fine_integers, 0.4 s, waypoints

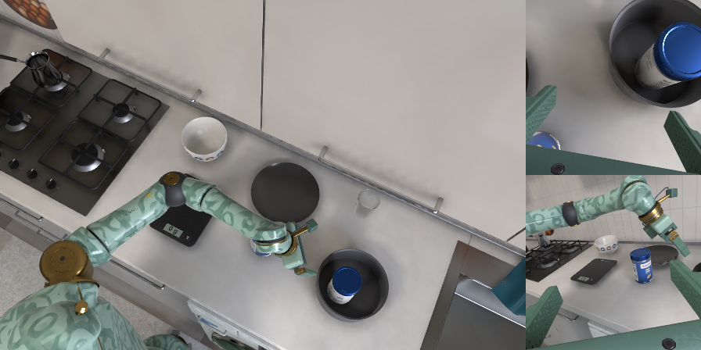R 388 -145 314, 18 98 -11, 98 -18 1, 110. L 633 161 176, 50 -6 -86, -11 -99 0, 110. Camera 380 -177 1411, 15 43 -89, 96 -30 2
38823,-14507,31353,-14302,-11950,-12871,11000,63251,16143,17583,29969,-1595,8167,11000

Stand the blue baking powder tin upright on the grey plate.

38837,-14498,31351,-14313,-11961,-12875,11000,53787,27473,16712,30852,1013,6815,11000
